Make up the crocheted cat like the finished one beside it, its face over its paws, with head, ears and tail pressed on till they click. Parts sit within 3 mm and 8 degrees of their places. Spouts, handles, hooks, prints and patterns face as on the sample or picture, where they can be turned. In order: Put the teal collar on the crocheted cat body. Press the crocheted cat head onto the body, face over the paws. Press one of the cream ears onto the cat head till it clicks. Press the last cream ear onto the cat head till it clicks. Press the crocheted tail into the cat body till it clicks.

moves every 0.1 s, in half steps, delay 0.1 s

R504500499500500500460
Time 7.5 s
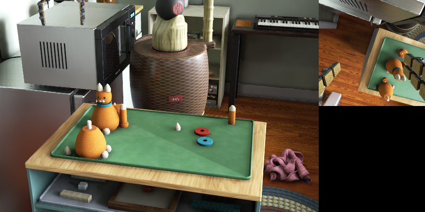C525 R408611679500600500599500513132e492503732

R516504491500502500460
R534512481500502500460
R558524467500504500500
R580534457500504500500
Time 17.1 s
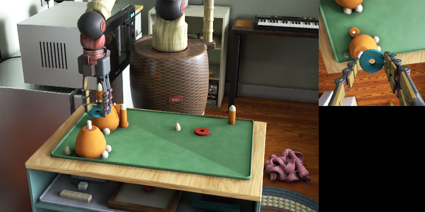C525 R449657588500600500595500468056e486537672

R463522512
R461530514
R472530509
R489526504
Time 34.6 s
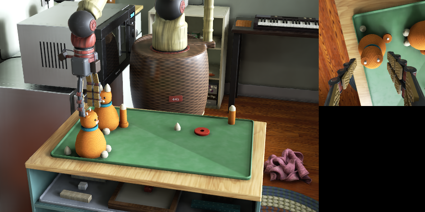C525 R441655591500600500534500594070e482537674

hold
hold
hold
hold
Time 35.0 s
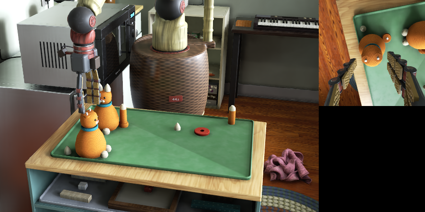C525 R441654591500600500534500594070e483536674

R496482499500500500462
R484470497500498500500
R452480494500494500500
R426512496502488500500
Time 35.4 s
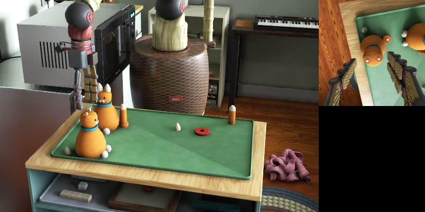C525 R438650591500600500533500595070e482535675

R418550494500486500500
R430574494500486502500
R454590496500486502500
R474596500500484502500
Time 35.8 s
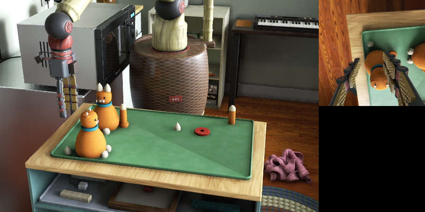C525 R422660590501600501523499597047e473543671

R488600500498484502500
R494598501498486502500
R500584500500486502500
R502564498500486502500
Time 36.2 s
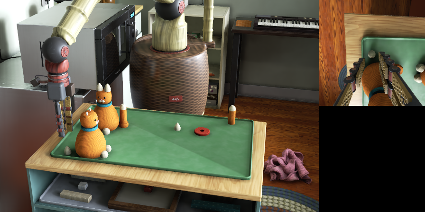C525 R419679590500600501513499599032e468554667

R504534499
R504512501
hold
hold
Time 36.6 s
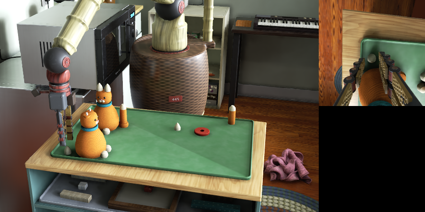C525 R419685590500600500508500600032e467558665

R507518497500498500500
R509534497
R508544499
R506536501
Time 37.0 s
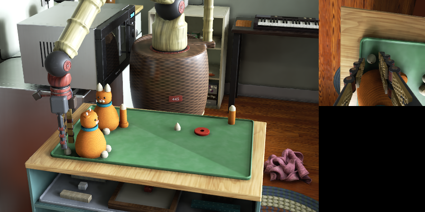C525 R420690590500600500507500600032e467560664

R504528503
R503518505
R503510505
R502504500
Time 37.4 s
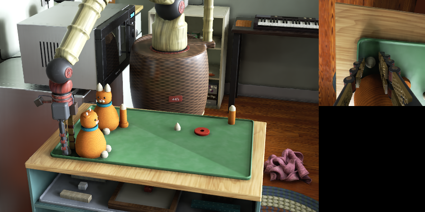C525 R420695591500600500507500600032e466563663

R502502498
hold
R504502499500500500478
hold
R502500498
hold
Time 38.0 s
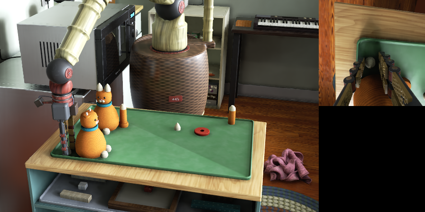C525 R420695591500600500507500600032e466564663

hold
hold
hold
hold
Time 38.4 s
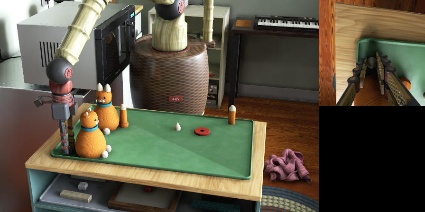C525 R420695591500600500507500600022e466564663

hold
hold
hold
hold
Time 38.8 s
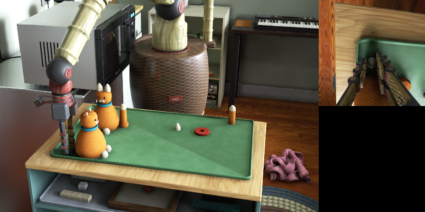C525 R420695591500600500507500600021e466564663

R500486500
R498468500500504500500
R496444497500518500500
R498432498502532500500
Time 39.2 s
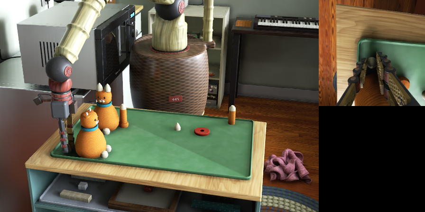C525 R420692591500600500508500600021e466562664

R498426498502546500500
R498424498502556500500
R500426498500562500500
R502424498500566500500
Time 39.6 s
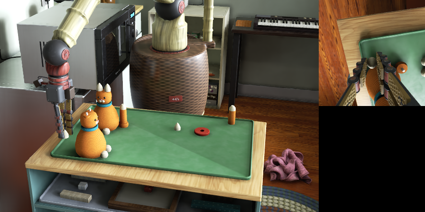C525 R419678591500600500537500593021e468554667

R504426499502566500500
R509424497502566500500
R512426498502566498500
R521430497500566498500
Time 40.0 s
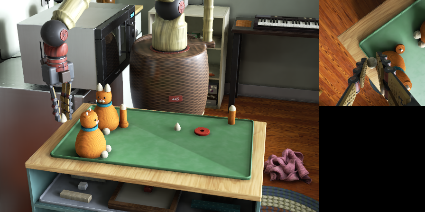C525 R419662591500600500575500566021e471546671

R536444494500566500500
R555458487502566500500
R568474483502564500500
R570486483502560500500
